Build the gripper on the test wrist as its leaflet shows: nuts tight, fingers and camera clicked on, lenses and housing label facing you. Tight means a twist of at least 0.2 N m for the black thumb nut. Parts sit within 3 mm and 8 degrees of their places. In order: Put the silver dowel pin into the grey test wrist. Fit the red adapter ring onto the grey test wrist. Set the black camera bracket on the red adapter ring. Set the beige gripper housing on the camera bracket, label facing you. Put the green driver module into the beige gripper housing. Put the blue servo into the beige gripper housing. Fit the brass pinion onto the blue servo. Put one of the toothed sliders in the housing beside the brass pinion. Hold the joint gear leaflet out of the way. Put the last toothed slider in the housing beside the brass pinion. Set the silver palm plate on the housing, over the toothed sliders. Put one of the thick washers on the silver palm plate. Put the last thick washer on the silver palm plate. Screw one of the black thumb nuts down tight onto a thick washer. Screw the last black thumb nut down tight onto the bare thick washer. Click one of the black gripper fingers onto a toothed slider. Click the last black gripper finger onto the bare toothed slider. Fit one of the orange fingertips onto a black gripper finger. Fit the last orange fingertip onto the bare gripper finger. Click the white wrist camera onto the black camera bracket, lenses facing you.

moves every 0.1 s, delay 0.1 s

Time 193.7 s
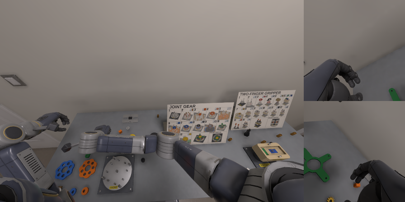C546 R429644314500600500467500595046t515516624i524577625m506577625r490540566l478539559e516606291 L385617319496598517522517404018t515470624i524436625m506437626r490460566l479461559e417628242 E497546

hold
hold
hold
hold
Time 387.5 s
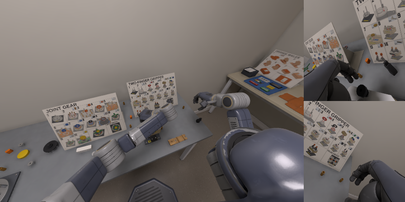C546 R571617355496599517484483597036t515522624i524572626m506572625r490540566l479539560e593616260 L491641344489599506586512451044t515483624i524424626m506424625r490459566l479461560e458606280 E480546

L502499507
L495499494
L487499489501500500500
L483499490
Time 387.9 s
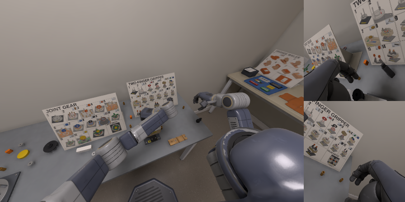C546 R571617355496599517484483597036t515522624i524572626m506572625r490540566l479539560e593616260 L492641346489599505586512451044t515483624i524424626m506424625r490459566l479461560e459604281 E480546

L481500498
L482500507t500496500
L488500514t501495500
L496500517t503494500
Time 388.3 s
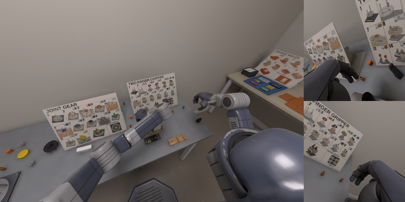C546 R571616355496599517484483597036t515522624i524572626m506572625r490540566l479539560e593616261 L485641346490599506586512451048t512487624i524424626m506424625r490459566l479461560e454607280 E480546

L507499515t506494501
L515499509t507498501
L519499500t507502501
L519500491t505506501
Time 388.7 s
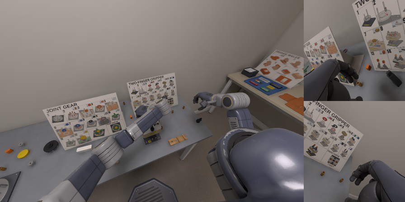C546 R572617355496599517484483597036t515522624i524572626m506572625r490540566l479539560e593616260 L486641352489599506586512451037t514476624i524424626m506424625r490459566l479461560e458603283 E480546

L513500484t502509501
L505501479t498511501
L494501481t494511500
L485500487t492507500
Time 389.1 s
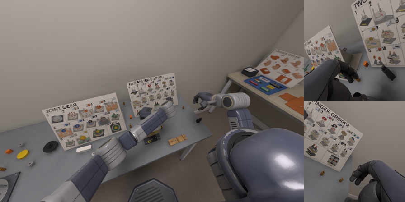C546 R571617354496599517484483597036t515522624i524572626m506572625r490540566l479539560e593616260 L491641347490599507586512451041t523480625i524424626m506424625r490459566l479461560e459604281 E480546

L481500497t492501500e485504500
L482500506t495497500
L489499514t497495500
L497499517t501494499
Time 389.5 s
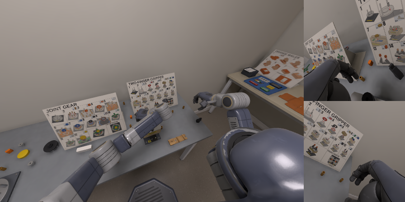C546 R571616355496599517484483597036t515522624i524572626m506572625r490540566l479539560e593616261 L485641346489599506586512451050t512489625i524424626m506424625r490459566l479461560e454607281 E480546

L507499515t504494500
L516500512t508496500
L523500504t509501501
L525500493t509506501
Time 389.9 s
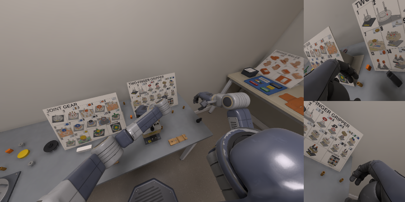C546 R572616355496599517484483597036t515522624i524572626m506572625r490540566l479539560e593616260 L486641353489599506586512451038t509477623i524424626m506424625r490459566l479461560e458602283 E480546

L517500480t504508501
L505499474
L496499480t498502500
L493500489t497500500
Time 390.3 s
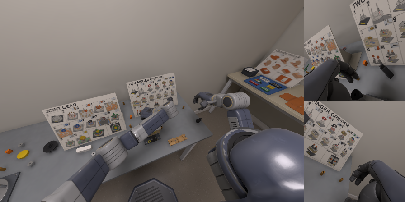C546 R571616355496599517484483597036t515522624i524572626m506572625r490540566l479539560e592616260 L493641346489599506586512451044t518483624i524424626m506424625r490459566l479461560e460604281 E480546

L496500495
hold
hold
hold
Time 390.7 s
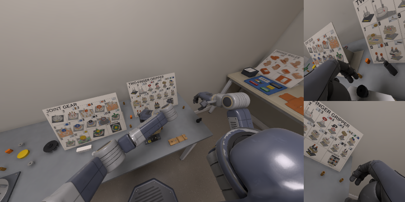C546 R571616355496599517484483597036t515522624i524572626m506572625r490540566l479539560e593616260 L492642344489599506586512451044t515483624i524424626m506424625r490459566l479461560e459606280 E480546

L501500499498500496500t500496500i499504499m501504500
L504501501496500493500t500495499m500503499
L505502502496500493500t501482497i499510498m500508498r500500498l500500498
L505501501497500494500t500497500i500501500m500502500r499500500l500500499
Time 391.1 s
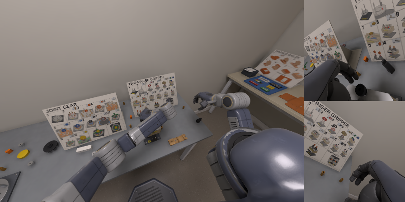C546 R571616355496599517484483597036t515522624i524572626m506572625r490540566l479539560e593616260 L493642344495600503587506451038t515480624i524427625m506427625r490459566l479461560e459605281 E480546

Lt501487498i500506499m500507499r500500499l500499498
L500499499t500507501i500497501m500498501r500500501l500500501
Lt500506501r500500501
Lt499509502
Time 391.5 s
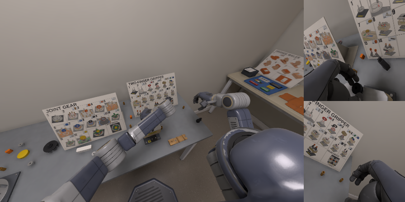C546 R571616355496599517484483597036t515522624i524572626m506572625r490540566l479539560e593616260 L494642345500600500587500451023t516471623i523432624m506432624r490460565l479461558e459605281 E480546

Lt499498501i500503501m500504501
Lt500495500i500504500m500504500
Lt500493500i500505500m500505500
Lt500494500i500506500m500505500
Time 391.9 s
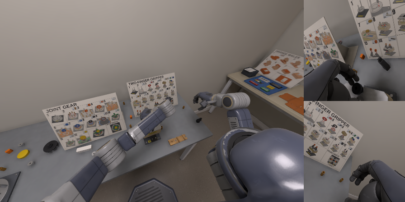C546 R571616355496599517484483597036t515522624i524572626m506572625r490540566l479539560e593616260 L494642345500600500587500451028t515475625i523431626m506432626r490460566l479461559e459605281 E480546

Lm500505500
Lt500495500i500506500m500505500
Lt501493498i500504499m500503499
Lt502478492i499511496m500510495r500500498l500499498
Lt504465484i497517493m499516492r500500497l501500497
Lt504463482i497519492m499518491l501499497
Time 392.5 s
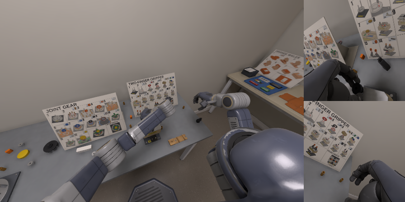C546 R571616355496599517484483597036t515522624i524572626m506572625r490540566l479539560e593616260 L494642345500600500587500451018t515470625i524437626m506436625r490460565l478461559e459605281 E480546

Lt504463482i497520492m499519491r500500497l501499498
Lr500500497l501500498
Ll500500498
Lr500500497l500500498
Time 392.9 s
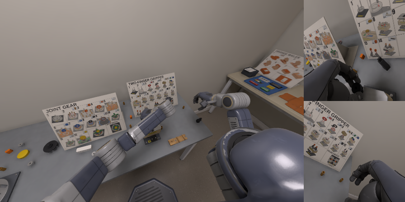C546 R571616355496599517484483597036t515522624i524572626m506572625r490540566l479539560e593616260 L494643345500600500587500451015t516468624i525438625m506437625r490460561l479460555e459605281 E480546

hold
L499499499500503499500r500499497l500499498
L499499499500520499500
L499499498500534500500e469514493
L499499498500525500500r500499498l500499498
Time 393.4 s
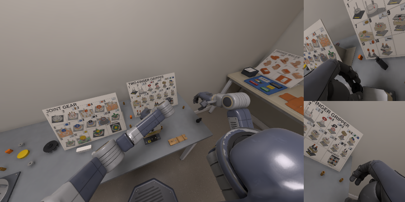C546 R571616355496599517484483597036t515522624i524572626m506572625r490540566l479539560e593616260 L494643345500600500580500440015t516468624i525438625m506437625r490459558l478459553e455607280 E480546

L500499498500509500500
hold
Lt500463482m499517492r499498499
L500499498500502500500
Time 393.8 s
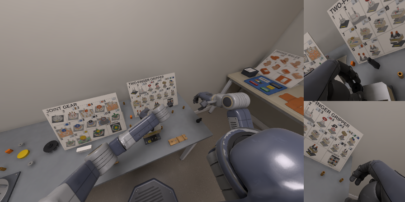C546 R571617355496599517484483597036t515522624i524572626m506572625r490540566l479539560e593616260 L494643344500600500565500424015t518468624i525438625m506438625r490458556l478458551e450610278 E480546

L500499498500515500500
L499499498500528500500
L499499498500533499500
L499499498500534499500t499464482m501517491
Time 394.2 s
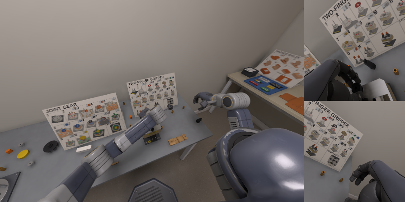C546 R571617355496599517484483597036t515522624i524572626m506572625r490540566l479539560e593616260 L494643344500600500547500412015t518468624i525438625m504438625r490457556l478458551e445612276 E480546

L499499498500534500500e473506490
L499499498500532500500
L499499498500520499500
L499499498501507499500
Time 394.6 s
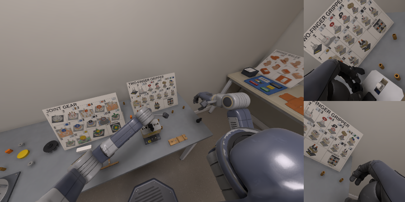C546 R571616355496599517484483597036t515522624i524572626m506572625r490540566l479539560e593616260 L494643344500600500499500400015t518468624i525438625m505438625r490457556l478458551e434615272 E480546

L500499498
L500499498500501500500
Lt497464483
hold
L500499498500503500500
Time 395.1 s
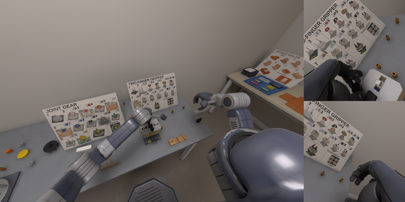C546 R572616355496599517484483597036t515522624i524572626m506572625r490540566l479539560e593616260 L494643344500600500492500400015t519468624i525437625m505438625r490457556l478458551e433615271 E480546

L499499498500515500500
L499499498499528500500t496464483i496521492
L499499498500534500500
L498499499500535500500
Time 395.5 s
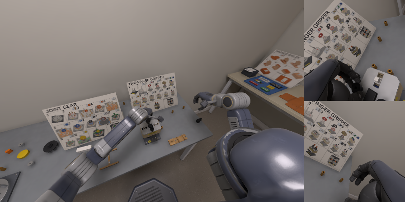C546 R571616355496599517484483597036t515522624i524572626m506572625r490540566l479539560e593616260 L494643344500600499471500404014t519467624i525439625m505437625r490457556l478458551e429615270 E480546

L498499499500535500500t495466483i494517493m501519491e485488507
L499499499500532499500
L500499499500520499500t496466483i494520491
hold
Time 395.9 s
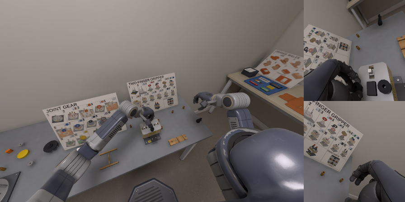C546 R572617355496599517484483597036t515522624i524572626m506572625r490540566l479539560e593616260 L494643344500600500428500430013t517466624i524437626m504439625r490457556l478458551e424611272 E480546

L501499498501502500500
hold
L500499498500504500500
L500499498500520500500t493466483i497523491m501516492
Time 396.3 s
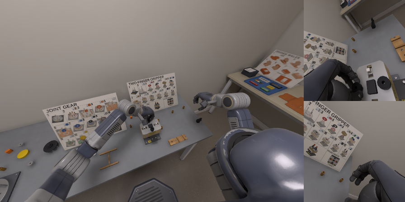C546 R572616355496599517484483597036t515522624i524572626m506572625r490540566l479539560e593616260 L494643345500600500424500435014t518467624i523437626m504439624r490457556l478458551e423611272 E480546

L500499498500534501500
L501499498500526500500
hold
L501499497500503500500
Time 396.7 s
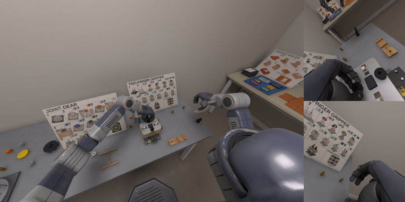C546 R572617355496599517484483597036t515522624i524572626m506572625r490540566l479539560e593616260 L494643345500600500407500463013t518467624i525437626m504440624r490457556l478458551e424606277 E480546

hold
Lt491466482i495523490
Lt497475489i496517493m501512494
Lt497491497i498506498m501504498
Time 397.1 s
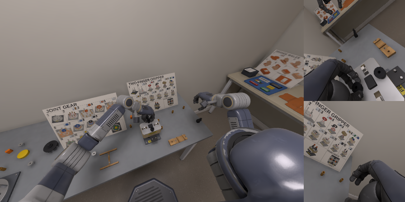C546 R572616355496599517484483597036t515522624i524572626m506572625r490540566l479539560e593616260 L494643345500600499407500464013t518467624i526437626m504440624r490457556l478458551e424606277 E480546

Lt500501500i500499500m500499500
Lt499502500i500498500m500497500
Lt499503500i500497500m500496500
Lt499503500i500496500m500496500
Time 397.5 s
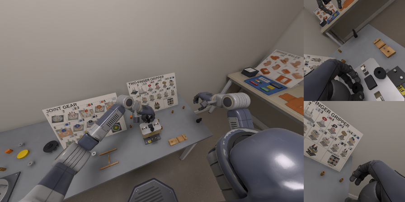C546 R572617355496599517484483597036t515522624i524572626m506572625r490540566l479539560e593616260 L494643345500600500406500465018t519470624i526435626m503438625r490457556l478458551e424606277 E480546

Lt497509500i499492500m501490500r500502504l500502504
Li499494500m502489500l500501503
L498499499t497506500m502494501r500502507l501502506
Lt498502500i499500500m502499501r500500504
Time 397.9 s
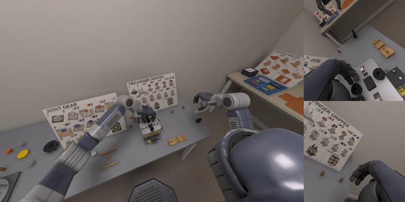C546 R571616355496599517484483597036t515522624i524572626m506572625r490540566l479539560e593616260 L494643344500600500406500465035t517478624i525428626m505427625r490459559l478460554e424606277 E480546

Lt499500500r500500504l500500503
Ll500500502
Lr500500502
Lr500500502l501501502
L500500499500499500500l501500501
L500499499500492500500r500501501
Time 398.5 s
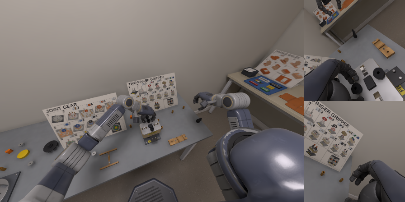C546 R572617355496599517484483597036t515522624i524572626m506572625r490540566l479539560e593616260 L494643344500600500406500465035t515478624i524428626m506428626r490459565l478461559e424606277 E480546

L500499498501485500500
L499500498501481500500
L499499499500478500500
L499499499500477500500e499506493
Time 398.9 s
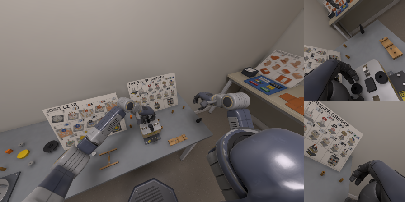C546 R572617355496599517484483597036t515522624i524572626m506572625r490540566l479539560e593616260 L494643344500600500415500448035t515478624i524428626m506428626r490460566l479461559e423609274 E480546

L500500499500477500500
L500500498500477500500
L500499498500478500500
L500499499500478500500
